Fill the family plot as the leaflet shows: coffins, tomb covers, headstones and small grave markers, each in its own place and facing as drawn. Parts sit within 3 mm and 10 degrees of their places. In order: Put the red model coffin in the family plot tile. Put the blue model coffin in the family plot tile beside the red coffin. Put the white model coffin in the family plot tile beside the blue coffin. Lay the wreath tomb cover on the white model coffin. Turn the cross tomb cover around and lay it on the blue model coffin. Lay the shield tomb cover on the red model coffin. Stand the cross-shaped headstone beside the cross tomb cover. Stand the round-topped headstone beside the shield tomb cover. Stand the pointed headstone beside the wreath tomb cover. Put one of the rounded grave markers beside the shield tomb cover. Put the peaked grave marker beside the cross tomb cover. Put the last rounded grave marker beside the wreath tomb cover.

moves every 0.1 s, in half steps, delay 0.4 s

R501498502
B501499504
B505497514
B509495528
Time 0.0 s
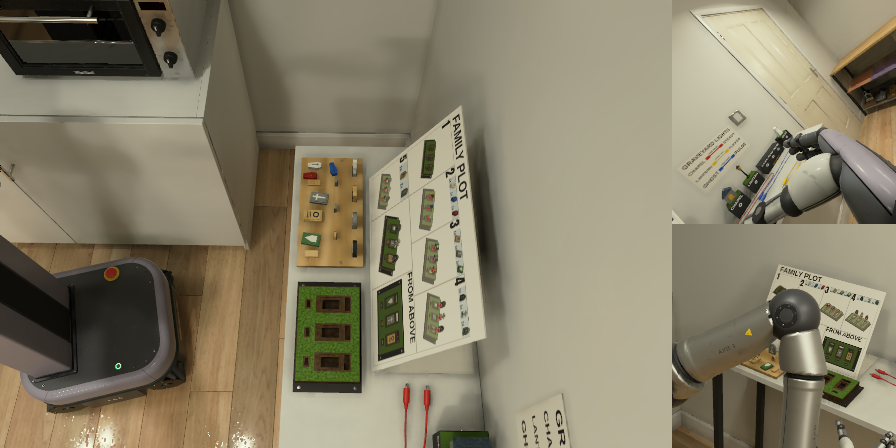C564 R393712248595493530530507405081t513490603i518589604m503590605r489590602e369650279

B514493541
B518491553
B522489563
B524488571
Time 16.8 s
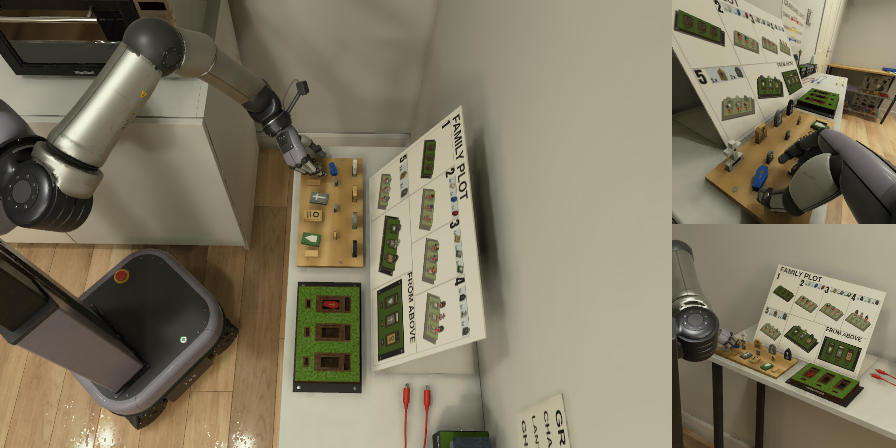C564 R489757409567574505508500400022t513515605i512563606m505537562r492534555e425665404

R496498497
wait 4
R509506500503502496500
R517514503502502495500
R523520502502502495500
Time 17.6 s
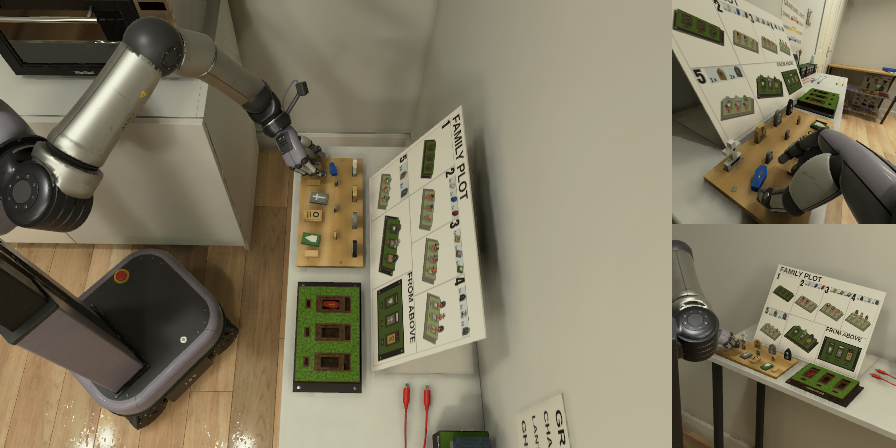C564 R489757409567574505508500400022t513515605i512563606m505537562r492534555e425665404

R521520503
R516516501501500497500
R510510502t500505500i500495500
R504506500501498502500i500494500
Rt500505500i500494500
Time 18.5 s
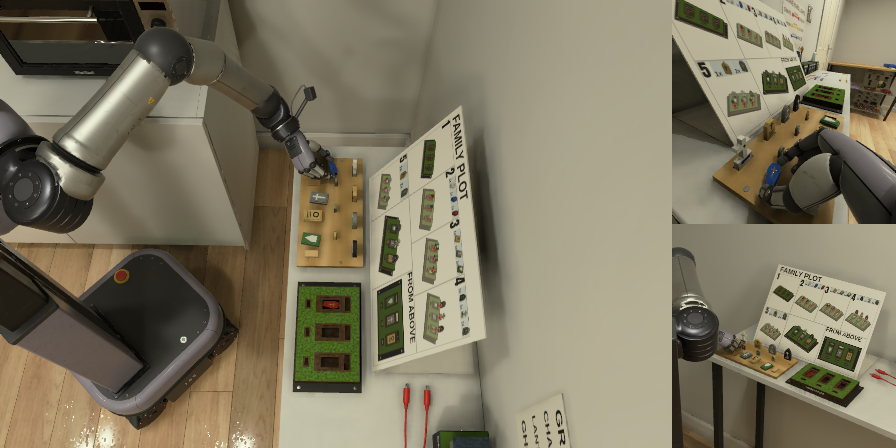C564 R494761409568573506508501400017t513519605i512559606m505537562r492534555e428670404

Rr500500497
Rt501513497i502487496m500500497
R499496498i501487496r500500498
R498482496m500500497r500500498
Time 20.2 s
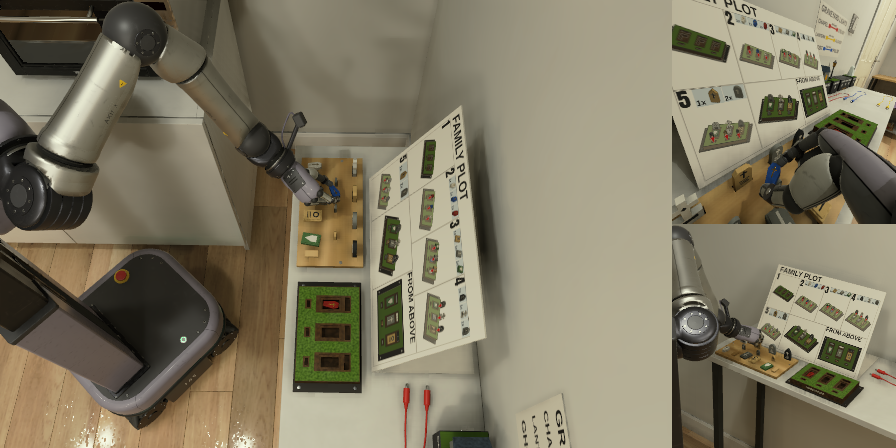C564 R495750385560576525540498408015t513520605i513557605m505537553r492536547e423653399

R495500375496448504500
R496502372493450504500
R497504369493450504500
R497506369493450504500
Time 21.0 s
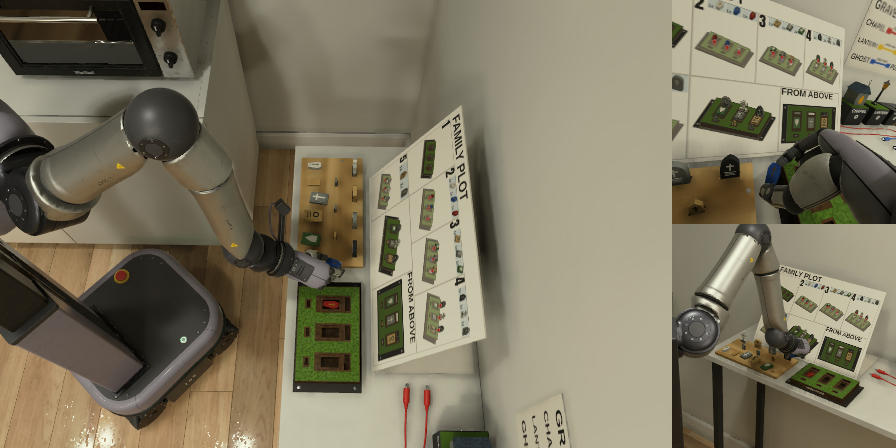C564 R495749345537582544580497440015t513520605i513557605m505538553r492536547e441645350

R495530433493466504500e524554472
R497532459495478503500
R496524479
R498514492
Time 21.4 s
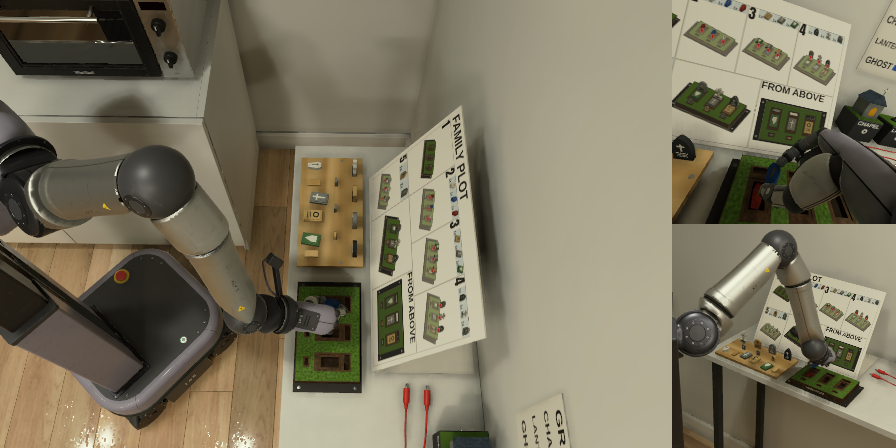C564 R494751325524584549592496462015t513520605i513557605m505538553r492536547e442649333

hold
hold
R498500501
hold
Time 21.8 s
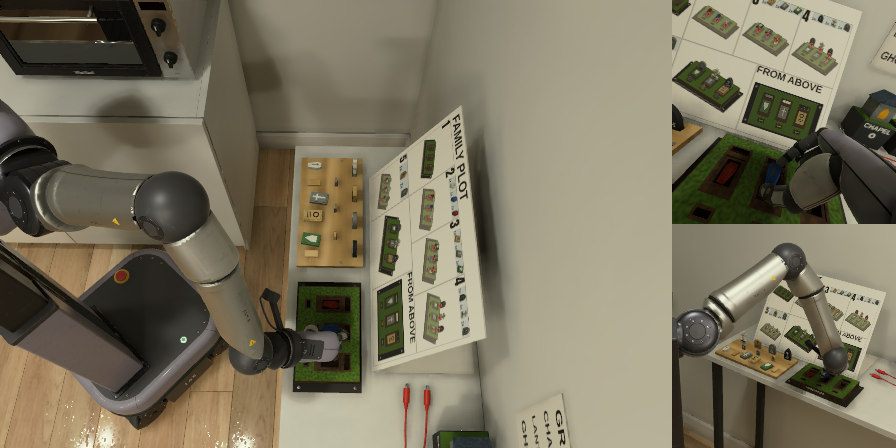C564 R494756316515585550597496476015t513520605i513557605m505538553r492536547e445656329

hold
hold
R499498503500498500500
R500498504
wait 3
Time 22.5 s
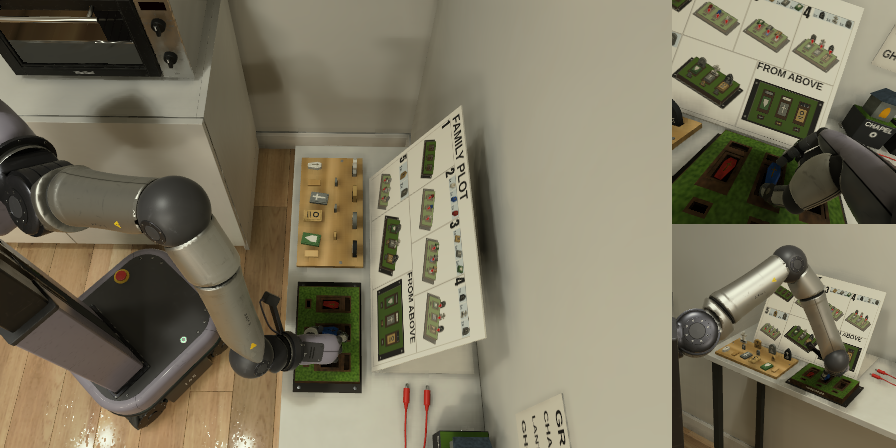C564 R494757316515586549597496477015t513520605i513557605m505538553r492536547e445657329

R501506502499494498500
R500512500497488499500
R499514503497488499500
hold
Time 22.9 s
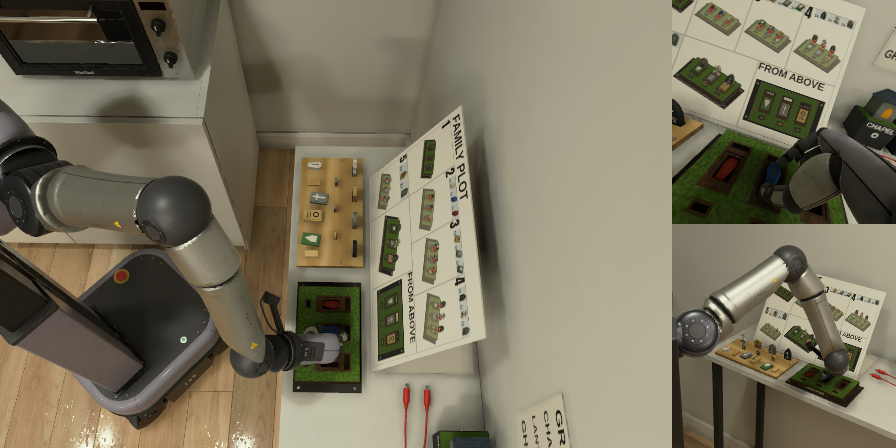C564 R494757316515586550597496478015t513520605i513557605m505538553r492536547e445657329

hold
hold
hold
R497502504498500501500
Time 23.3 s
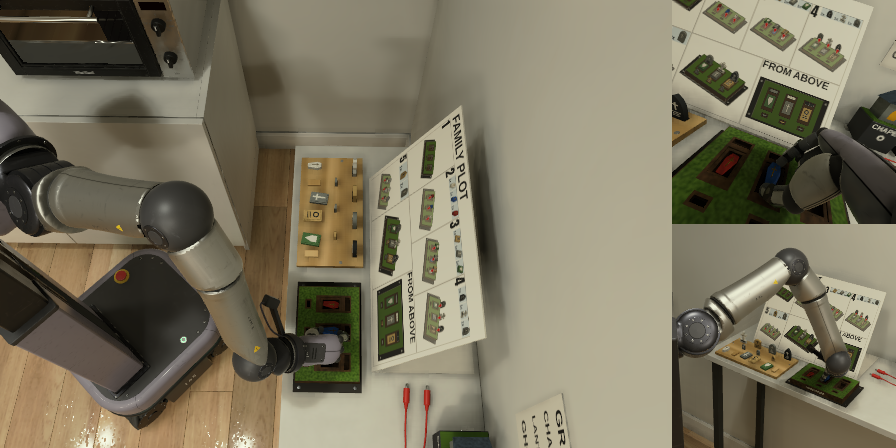C564 R494758316513586549598496482015t513520605i513557605m505538553r492536547e445659328

hold
Rt500509498i501490498
R497502504502500499500t500503499i500497499
R497502504504500500500t500499500i500501500
R499502503506500499500t500497500i501501500
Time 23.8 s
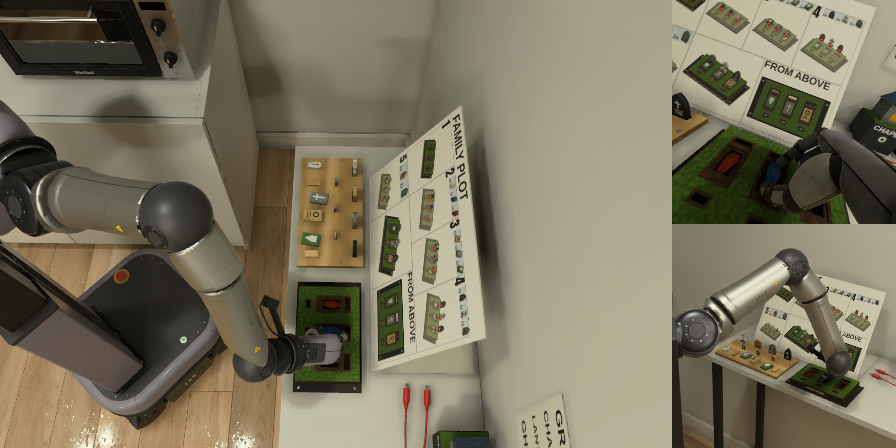C564 R494758316512586549599496483015t514520604i513558605m505538553r492536547e445659328

Rt500495501i501502500
Ri500502500
R497500504t499495501
R496492502497500499500t499495500
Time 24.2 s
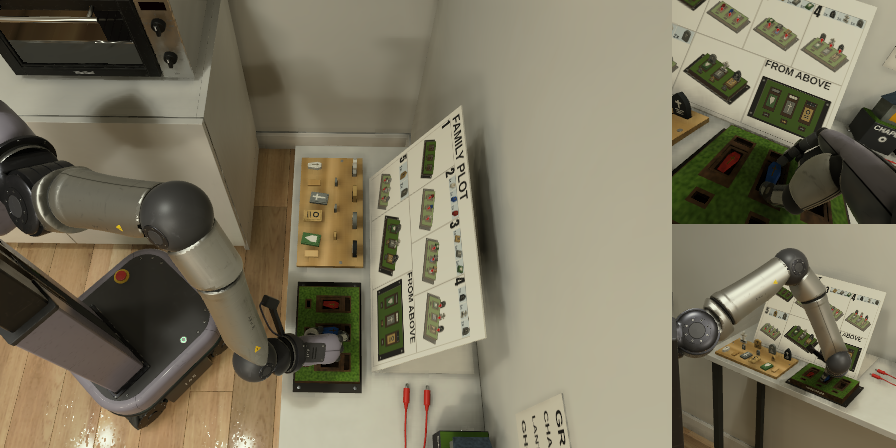C564 R493758316512586549599496484016t514520604i512560606m505538553r492536547e445659328

R495482503496502500500t498495500
R492478515497510499500
R490476534500520500500t498505500i500495500m500499510r500498509
R482482563504530500500t499506500
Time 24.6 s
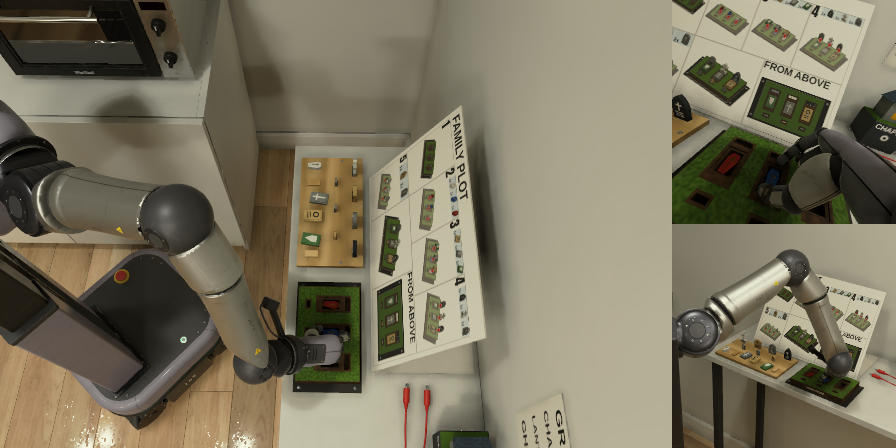C564 R494758316512585551599496484019t515518605i513562606m505538553r492536547e445660327

R479484587504538500500t500506500
R476488607506544499500i500496499m500500502r500500502
R474492616506548499500t501507499i501492498m500500499r500500499
R471496620506550499500t500501500i499500500m500501500r500500501
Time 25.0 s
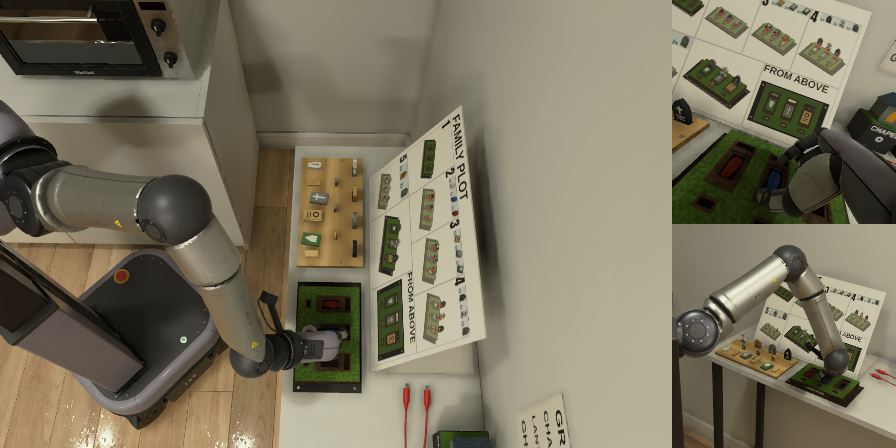C564 R493756318514586550598496480022t513515605i513561606m505537555r492535549e445656330

R472498622506550499500i500503501m500500501r500500501
R470498623506550499500m500500501
R470500623506550499500i500501500
R470500623505550497500r500500499e482498632
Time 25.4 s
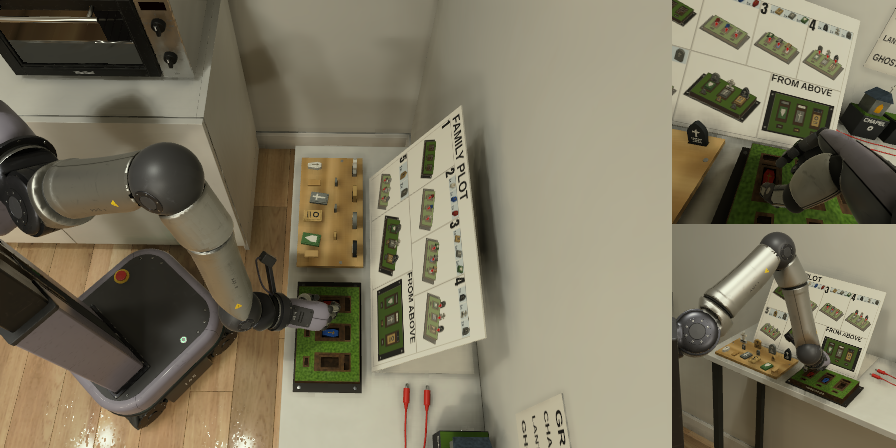C564 R491754332526584548591496459011t513521604i513555605m505536562r492534555e443650338

R471500620505550497500e472502640
R472500622505550497500e460506639
R472502622505550497500
R473502624504550496500
